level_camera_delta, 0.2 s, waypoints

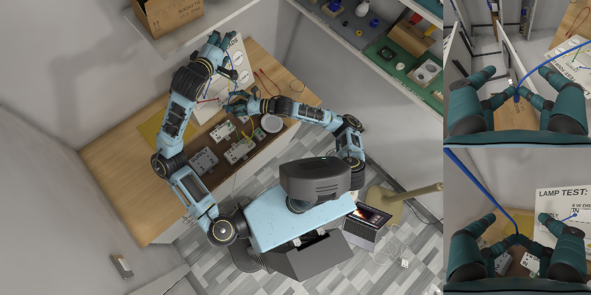R 35 929 547, -94 27 23, 30 28 91, 66, tips 19 -41 131, 19 41 131, -19 5 125, -19 -6 125. L 8 601 553, 39 34 86, -22 94 -27, 66, tips 19 41 131, 19 -41 131, -19 -9 126, -19 9 126. Base. Camera 1260, 0 94 35, 100 0 0

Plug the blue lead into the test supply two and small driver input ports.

R500500500500500500501t500500499i500500500m500487493r500513493 L500500500t500500500i500500500m500513493r500487493 B500500500
